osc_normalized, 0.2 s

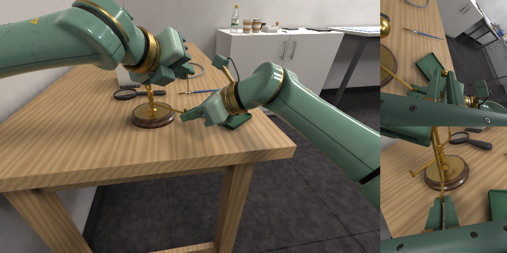R 675 231 41, 0 85 -52, 100 -1 -1, 6. L 680 234 152, 88 -15 -45, 14 -83 53, 12. Camera 308 39 279, 75 37 -55, 44 -90 0

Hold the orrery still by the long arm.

[0.000, 0.000, 0.000, 0.000, 0.000, 0.000, 1.00, -0.043, -0.031, -0.079, 0.064, -0.054, -0.053, 1.00]
